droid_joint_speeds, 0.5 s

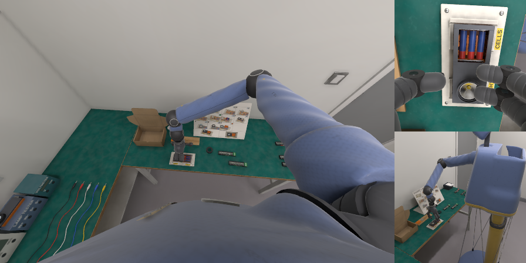R joints 75 12 -113 104 -69 -21 12, 548 68 61, 0 -1 -100, -98 19 0, 35, tips 0 -29 158, 15 28 159, -15 29 160. Torso joints 890. Base. Head -5 55. Camera 129 -10 935, 57 -5 -82, -9 -100 0

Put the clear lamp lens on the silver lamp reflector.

[0.01, -0.02, 0.08, -0.51, 0.07, 0.21, -0.03, 0.76, 0.000, -0.003, 0.000, 0.000, 0.000, 0.003, 0.000, 0.000, 0.000, -0.001, 0.000, 0.000, 0.000, 0.00, 0.00]
